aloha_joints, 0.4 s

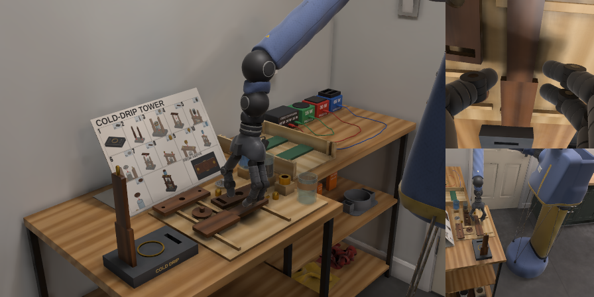R joints 95 26 -125 107 -46 -4 -8, 685 -32 855, 2 21 -98, -100 7 -1, 51, tips 0 -38 177, 15 36 178, -15 36 178. Torso joints 806. Camera -163 981 1560, 62 -68 -39, -75 -66 -2
[1.665, 0.452, -2.177, 1.875, -0.798, -0.063, -0.140, 0.34, 0.000, -0.038, 0.177, 0.015, 0.036, 0.178, -0.015, 0.036, 0.178, 0.806]

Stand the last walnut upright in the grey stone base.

[1.612, 0.441, -2.192, 1.837, -0.768, -0.093, -0.169, 0.33, 0.000, -0.038, 0.177, 0.015, 0.036, 0.178, -0.015, 0.036, 0.178, 0.806]
